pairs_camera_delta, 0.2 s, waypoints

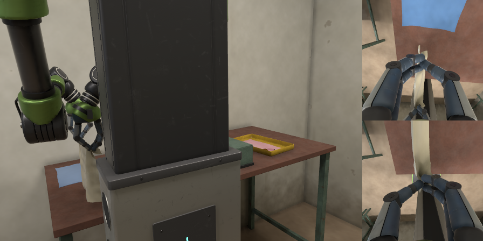R -303 88 893, 5 98 21, 83 -16 54, 0, tips 0 -7 143, 12 6 144, -12 6 145. L -400 59 1059, 4 98 19, 87 -13 48, 0, tips 0 3 142, 12 -4 145, -12 -4 145. Base. Camera 474, -4 -98 -20

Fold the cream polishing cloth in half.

R: position x=+8 y=+6 z=+6 rotation rx=+0.0 ry=+0.0 rz=+0.1 grip=+1 thumb thumb_x=+0 thumb_y=+9 thumb_z=-5 index index_x=+0 index_y=-6 index_z=-3 middle middle_x=+0 middle_y=-8 middle_z=-3 | L: position x=+8 y=+6 z=+5 rotation rx=-0.1 ry=+0.0 rz=+0.1 grip=+1 thumb thumb_x=+0 thumb_y=-8 thumb_z=-4 index index_x=+0 index_y=+7 index_z=-3 middle middle_x=+0 middle_y=+7 middle_z=-3 | base forward=+0 left=+0 turn_left=+0.0
